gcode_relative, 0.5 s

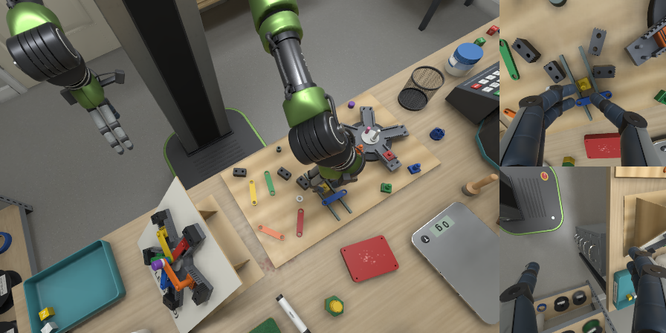R 191 -221 164, 29 0 -96, 96 0 29, 126, tips 0 -75 146, 12 74 147, -12 74 147. L 546 156 61, -2 -5 -100, 46 89 -5, 19, tips 0 19 146, 12 -18 146, -12 -18 146. Base. Camera 685 -86 697, -40 15 -90, 50 86 -8

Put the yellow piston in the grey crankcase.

T2 G91 G1 X-0.5 Y-1.7 Z-20.6 A0.0 B0.0 C0.0 S19.9
